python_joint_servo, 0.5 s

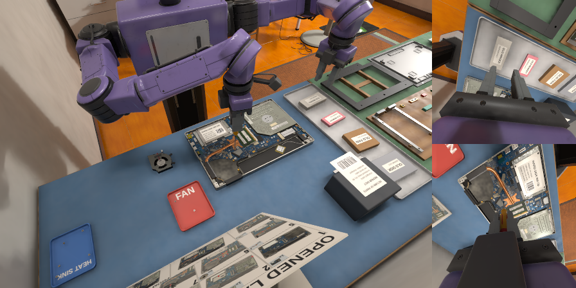R joints 88 4 107 84 -42 -136 -132, 446 73 933, 0 0 -100, -99 12 0, 16. L joints 105 101 91 124 -34 -133 5, 350 429 923, 0 0 -100, 93 37 0, 34. Torso joints 631. Base. Camera 846 -97 1390, -60 16 -78, 31 95 -4
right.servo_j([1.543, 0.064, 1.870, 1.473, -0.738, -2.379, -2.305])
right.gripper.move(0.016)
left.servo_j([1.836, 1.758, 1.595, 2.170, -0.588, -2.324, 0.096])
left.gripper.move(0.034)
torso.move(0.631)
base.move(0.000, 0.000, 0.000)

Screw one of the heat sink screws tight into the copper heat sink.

right.servo_j([1.785, 0.109, 1.600, 1.474, -0.693, -2.019, -1.175])
right.gripper.move(0.000)
left.servo_j([1.849, 1.758, 1.581, 2.169, -0.590, -2.325, 0.095])
